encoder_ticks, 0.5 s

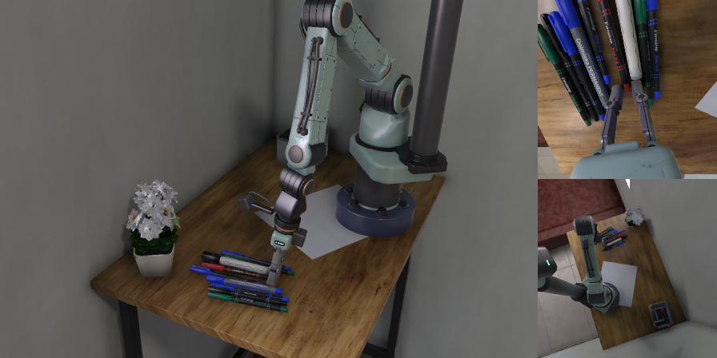R joints -36 45 7 124 14 8 67, 266 182 18, 15 -8 -99, -47 -88 0, 14. Camera 463 1002 661, -19 -86 -47, -98 21 2
1637,2561,2131,3456,2211,2135,2811,14

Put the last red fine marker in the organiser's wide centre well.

1644,2563,2126,3449,2209,2138,2800,0
